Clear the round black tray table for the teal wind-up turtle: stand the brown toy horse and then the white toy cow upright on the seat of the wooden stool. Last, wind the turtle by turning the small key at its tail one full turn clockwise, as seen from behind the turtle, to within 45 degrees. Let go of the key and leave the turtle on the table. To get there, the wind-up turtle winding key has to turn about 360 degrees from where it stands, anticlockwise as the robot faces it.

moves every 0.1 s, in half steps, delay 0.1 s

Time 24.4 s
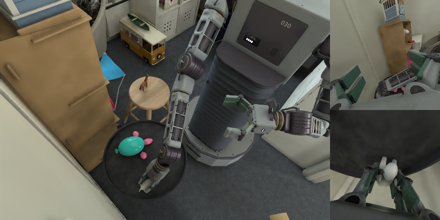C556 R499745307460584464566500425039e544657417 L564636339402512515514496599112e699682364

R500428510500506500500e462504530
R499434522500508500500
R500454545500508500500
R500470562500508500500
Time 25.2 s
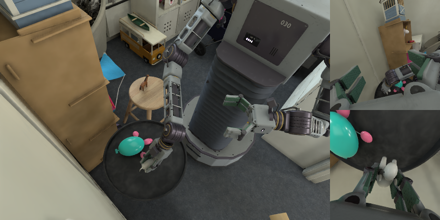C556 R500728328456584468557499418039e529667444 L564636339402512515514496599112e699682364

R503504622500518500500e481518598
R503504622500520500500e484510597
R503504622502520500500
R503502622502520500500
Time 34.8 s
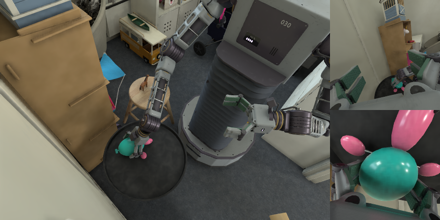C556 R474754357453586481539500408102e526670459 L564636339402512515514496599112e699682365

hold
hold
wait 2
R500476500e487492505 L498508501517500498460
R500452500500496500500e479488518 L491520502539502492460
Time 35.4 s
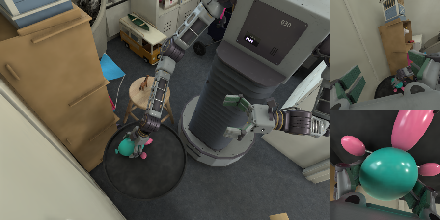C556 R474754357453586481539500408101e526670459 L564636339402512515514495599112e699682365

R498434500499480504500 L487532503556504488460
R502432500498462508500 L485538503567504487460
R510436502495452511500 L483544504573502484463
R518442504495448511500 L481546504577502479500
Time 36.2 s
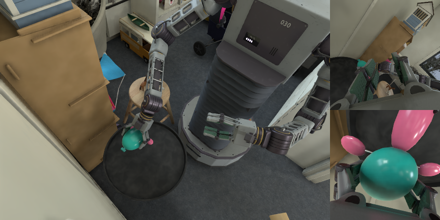C556 R480732358462579452584508446101e514662481 L556655340406514533502410544045e689686370

R540474511495446511500e474462541 L483546502575502470500
R540474511497444512500 L484546500575500468500
R542478512497444512500 L483548502576500464500
R542478512495446511500 L481546502574502464500
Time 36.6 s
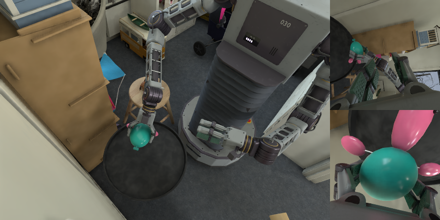C556 R489727360477575438597515483101e508653491 L552666340410515542479403488045e683687371

R542480512495446511500 L484546500570502463500e468500488
R542478512497446512500 L484544500568500462500e467500490
R544478512497450512500 L483542502564500461500e472500487
R544478512495454511500 L485540503560500463500e473498485
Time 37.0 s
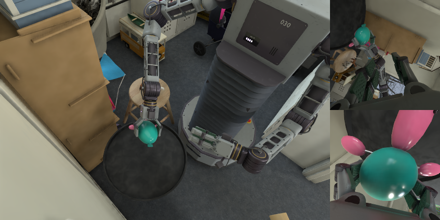C556 R498724363497572431595524521101e503644495 L547677340415515551454432443045e677687369

R544478514496456509500 L485540501558500460500e471496483
R544476514498458508500 L484542500562500455500e467496482
R542478512498464508500 L484546500565500451500
R539482511499472506500 L484546500565500451500
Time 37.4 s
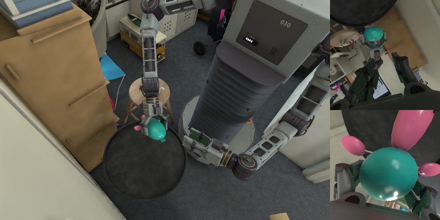C556 R507720366513571431582532548101e499635496 L543686341421517558439482423045e671687366

R527486508499484504500 L484546500565500449500
R512490503500494502500 L483546502564500447500e459490480
L483546502560500444500e457490482
L481546502559498442500
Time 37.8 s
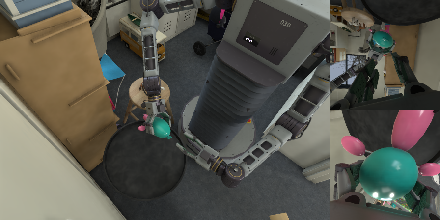C556 R511718367518571432575534556101e498633497 L539697341428516567444543429045e664685362

L484544500554498445500
L485540501549500448500
L488534499541500456500
L491526502530498466500
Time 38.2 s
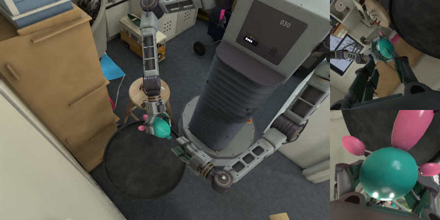C556 R511718367518571432576534556101e498633497 L535707341434517574471585455045e655682357

L496514501519498478500
L500502500507500489500
L502498500
hold
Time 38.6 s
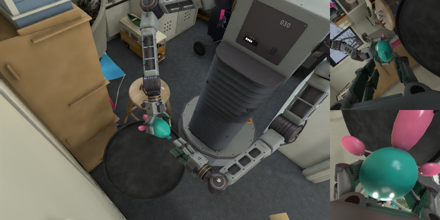C556 R511718367518571432576534556101e498633497 L534710341437517575484593465045e652681355

hold
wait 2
R504496499 L504494501
R505496497
hold
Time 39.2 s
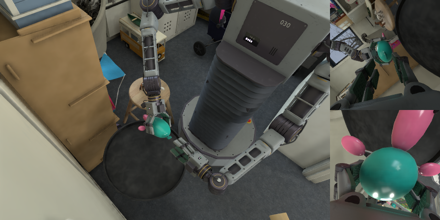C556 R511718367518571432576534556101e498633497 L534710341436518575484592465045e652681355

hold
hold
L492506517501500502478e485500513
L482516533
L478516540
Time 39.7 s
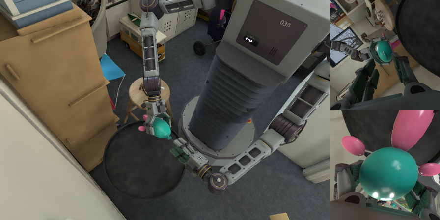C556 R512718367518571432576534556101e498633497 L534710342436517575484592465045e651681356

L478510534
L479506530
L482502523
L491500514
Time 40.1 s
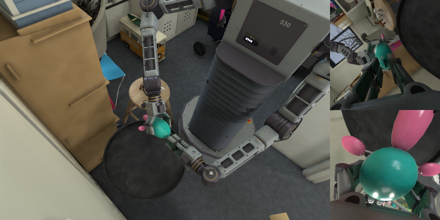C556 R512718367518571432576534556101e498633496 L528714350436517575483592466023e648681359

hold
hold
L502496499500500502476
hold
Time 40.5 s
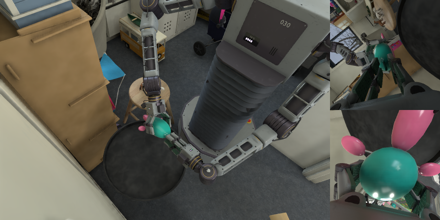C556 R512718367518571432576534556101e498633496 L527714352436517575484592466023e647681360

L502496500500500500500
hold
hold
hold
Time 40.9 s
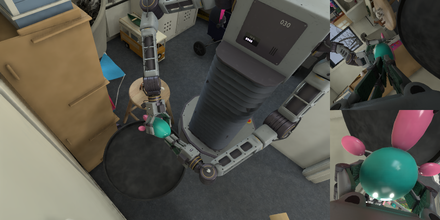C556 R512718367518571432576534556101e498633497 L527714352436517575483592465005e647681360

R504496501502498499500 L504498501489504514500
R504496501505498495500 L504498501474508531500
R502496500508498494500 L502498500461510544500
R502496500508498492500 L502496500451512554500e491498502
